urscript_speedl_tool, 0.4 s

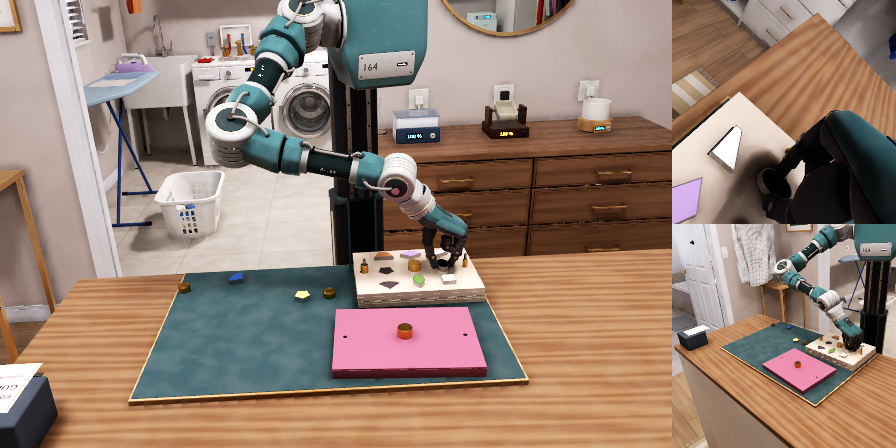R 195 554 1088, -2 100 1, 98 2 17, 10, tips 16 29 125, 15 62 125, 6 45 63, -11 43 56, -22 42 51. Base. Camera 1495, -2 39 92, 100 4 0

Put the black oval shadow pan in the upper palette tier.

speedl(in_tool([0.000, 0.000, 0.000, 0.00, 0.00, 0.00]), a=5)
rq_move(219)
set_thumb([-0.002, -0.026, 0.005])
set_index([-0.002, 0.026, 0.005])
set_middle([0.000, 0.000, 0.000])
set_ring([0.000, 0.000, 0.000])
set_little([0.000, 0.000, 0.000])
set_base([0.000, 0.000, 0.000])
